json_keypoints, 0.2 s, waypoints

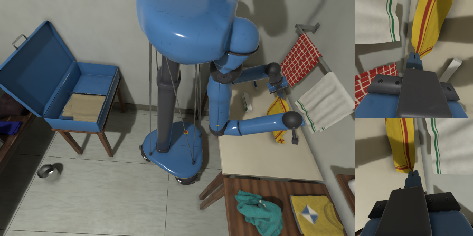R 549 -200 501, 60 39 -70, 76 0 65, 2. L 549 10 507, 65 0 -76, -76 0 -65, 2. Base. Camera -110 -730 1215, 6 58 -81, 99 4 10
{"right": {"points": [476.6, -247.3, 584.7, 540.3, -200.4, 493.9, 556.9, -200.4, 508.1]}, "left": {"points": [471.1, 9.9, 597.7, 541.3, 9.9, 499.7, 557.7, 9.9, 513.9]}, "base": [0.0, 0.0, 0.000]}

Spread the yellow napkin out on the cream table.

{"right": {"points": [456.2, -244.1, 566.2, 517.0, -200.1, 472.0, 532.8, -200.1, 484.3]}, "left": {"points": [452.5, 10.9, 578.5, 518.3, 10.4, 477.7, 534.0, 10.4, 489.9]}, "base": [0.0, 0.1, 0.000]}
